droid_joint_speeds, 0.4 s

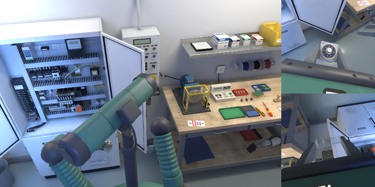R joints -17 31 -17 138 -20 -32 18, 518 -173 1020, 66 9 -74, -14 99 0, 74. L joints 73 20 68 133 51 18 81, 486 137 1143, 50 -44 -74, -67 -75 0, 48. Torso joints 757. Base. Camera -476 -11 2259, 79 -7 -60, -11 -99 -3

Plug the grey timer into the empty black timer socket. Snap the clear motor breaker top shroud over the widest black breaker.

[0.00, 0.00, 0.00, 0.00, 0.00, 0.00, 0.00, 0.37, 0.01, 0.00, 0.01, 0.00, 0.01, 0.00, 0.00, 0.61, 0.000, 0.111, 0.163, -0.014]
